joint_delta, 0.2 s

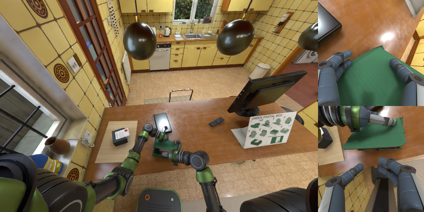R joints -15 -27 139 47 -78 106, 340 -46 231, 31 25 -92, -1 -96 -27, 32, tips 0 -25 145, 12 24 147, -12 24 147. L joints -13 10 74 73 -90 53, 503 -72 103, 16 -64 -75, -59 -67 44, 86, tips 0 52 145, 12 -51 147, -12 -51 147. Torso joints 763. Base. Camera 111 5 939, 68 4 -74, 6 -100 0

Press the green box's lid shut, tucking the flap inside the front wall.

R511568482534425579501t500500500i500501500m500500500 L500499502499500500499t500500500i500499500m500500500 B500500500
